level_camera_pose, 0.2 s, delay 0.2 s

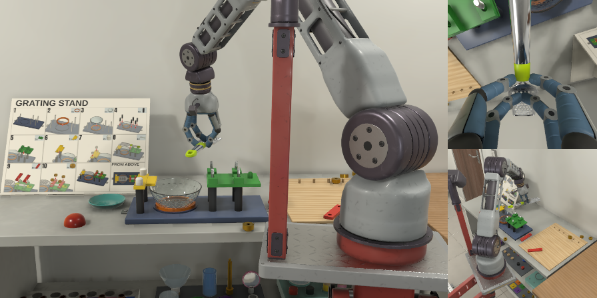R -56 281 1348, 5 97 23, -97 0 23, 18, tips 18 -16 146, 18 18 145, -18 3 146, -18 -7 145. Base. Camera 1281, 0 22 97, 100 0 0
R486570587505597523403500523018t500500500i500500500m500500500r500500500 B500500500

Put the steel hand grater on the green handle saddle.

R485570574492598520407500463004t500521490i500471486m500471481r500529482
